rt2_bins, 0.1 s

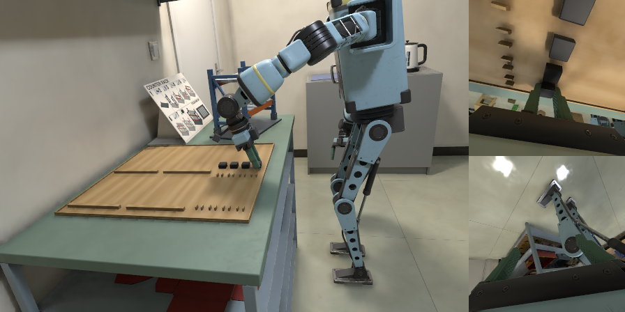R 27 -334 513, 17 52 -83, -77 60 22, 110. L 374 577 873, -34 -1 -94, 0 -100 1, 24. Base. Camera 196 1519 1271, 24 -90 -36, -97 -22 -10

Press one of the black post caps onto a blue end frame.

0 128 128 128 128 128 128 0 127 121 138 128 128 131 254 128 128 128
